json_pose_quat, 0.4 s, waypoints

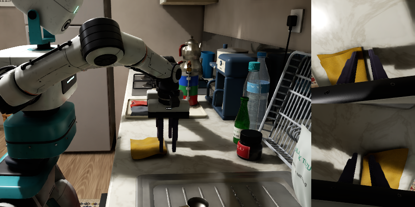R 476 -106 28, 1 7 -100, -100 3 0, 30. L 475 5 29, 0 -4 -100, 100 -3 0, 30. Base. Camera 389 -973 446, 5 96 -29, 100 -5 0
{"right": {"position": [0.476, -0.106, 0.028], "rotation": [0.026, -0.694, 0.719, 0.022], "gripper": 0.030}, "left": {"position": [0.475, 0.005, 0.029], "rotation": [0.013, 0.716, 0.698, -0.012], "gripper": 0.030}, "base": [0.000, 0.000, 0.000]}

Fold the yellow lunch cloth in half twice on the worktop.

{"right": {"position": [0.475, -0.110, 0.056], "rotation": [0.029, -0.704, 0.710, 0.023]}, "left": {"position": [0.475, 0.004, 0.056], "rotation": [0.018, 0.713, 0.701, -0.013]}}
